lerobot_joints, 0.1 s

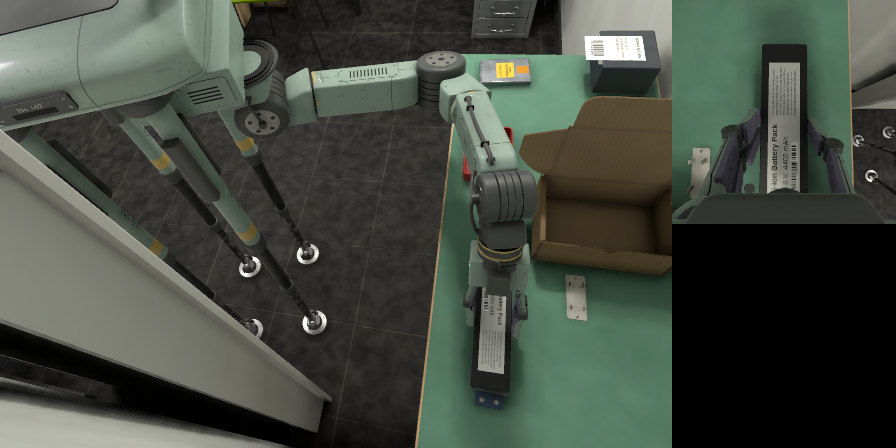R joints -1 85 73 98 -89 -83 14, 573 -474 53, -6 -42 -91, -94 32 -8, 59. Torso joints 591. Base. Camera 405 -679 813, -8 50 -86, 98 -12 -17
{"j1.pos": -1.3, "j2.pos": 85.2, "j3.pos": 73.0, "j4.pos": 97.9, "j5.pos": -88.6, "j6.pos": -82.5, "j7.pos": 14.1, "grip.pos": 49, "t1.pos": 591.0, "forward.pos": 0.0, "left.pos": 0.0, "turn_left.pos": 0.0}

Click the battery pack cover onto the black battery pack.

{"j1.pos": -1.5, "j2.pos": 84.8, "j3.pos": 73.3, "j4.pos": 98.2, "j5.pos": -88.3, "j6.pos": -82.3, "j7.pos": 14.2, "grip.pos": 41, "t1.pos": 591.0, "forward.pos": 0.0, "left.pos": 0.1, "turn_left.pos": 0.0}
